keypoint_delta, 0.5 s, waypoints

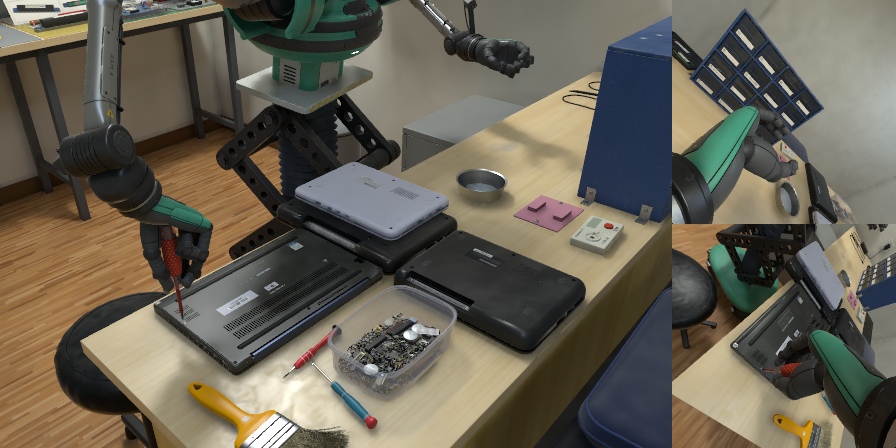R -229 485 674, -2 97 -23, 59 20 78, 10, tips 16 33 124, 24 59 125, 6 56 125, -10 43 56, -22 42 51. L 365 377 1313, -19 2 -98, -98 3 20, 42, tips 15 -18 124, 23 -75 126, 6 -75 125, -10 -40 66, -21 -39 60. Base. Camera 584, -1 51 86, 100 2 0

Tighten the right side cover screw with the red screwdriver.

R471501488579501531527498521t502516494i498491496m500496498r500500500l500500500 L500500500496501501505500500t500500500i500500500m500500500r500500500l500500500 B500500500
